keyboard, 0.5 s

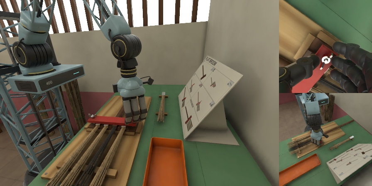R -49 309 492, -1 100 0, 35 1 -94, 21, tips 0 -23 175, 30 21 178, 0 21 178, -30 21 178. Base. Camera 377, -2 39 92, 100 6 0

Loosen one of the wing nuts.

> f2 s1 i1 q57 x21 thumb 0 8 -3 index 0 -4 -2 middle 0 -4 -2 ring 0 -4 -2
